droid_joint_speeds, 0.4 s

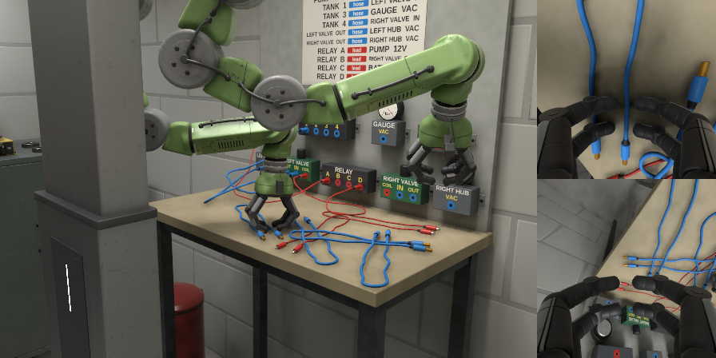R joints 49 -31 83 58 155 135 -37, 407 -417 178, 33 24 -91, -58 82 0, 13, tips 18 -15 130, 18 14 130, -18 15 130, -18 -14 130. L joints -41 -19 41 75 45 -124 -121, 325 -27 1, -7 2 -100, 90 -44 -7, 16, tips 19 16 131, 18 -16 130, -18 -22 135, -18 16 131. Torso joints 819. Base. Camera -516 -888 395, 68 70 -21, 72 -70 0

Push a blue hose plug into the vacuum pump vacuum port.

[0.00, 0.00, 0.00, 0.00, 0.00, 0.00, 0.00, 0.89, 0.000, 0.000, 0.000, 0.000, 0.000, 0.000, 0.000, 0.000, 0.000, 0.000, 0.000, 0.000, 0.01, 0.00, -0.02, 0.00, -0.02, 0.04, -0.03, 0.87, 0.000, 0.000, 0.000, 0.000, 0.000, 0.000, 0.000, 0.004, -0.003, 0.000, 0.000, 0.000, 0.000, 0.000, 0.000, 0.000]
